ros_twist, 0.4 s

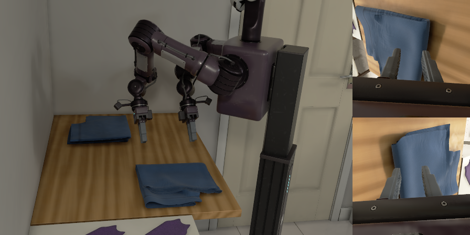R 220 90 123, -38 40 -84, -48 69 55, 34. L 383 204 123, -39 39 -83, 48 -68 -55, 34. Base. Camera -319 1512 813, 37 -85 -37, -91 -42 6

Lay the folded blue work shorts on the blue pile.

right_twist: {linear: {x: -0.007, y: 0.010, z: -0.045}, angular: {x: 0.03, y: 0.02, z: 0.00}}
right_gripper: {position: 0.030}
left_twist: {linear: {x: -0.010, y: 0.015, z: -0.044}, angular: {x: 0.03, y: 0.01, z: 0.00}}
left_gripper: {position: 0.030}
cmd_vel: {linear: {x: 0.000, y: 0.000}, angular: {z: 0.000}}
